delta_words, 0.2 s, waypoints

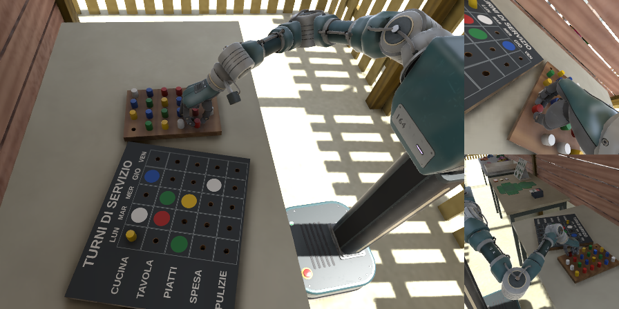R -57 669 578, 0 100 -1, -99 0 -14, 15, tips 15 31 125, 24 61 125, 7 61 125, -10 40 66, -21 39 59. Base. Camera 715, 6 82 57, 100 -7 0

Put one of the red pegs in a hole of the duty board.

R down 2 close 15t502509497i499495498m499494498r500500498l501500498
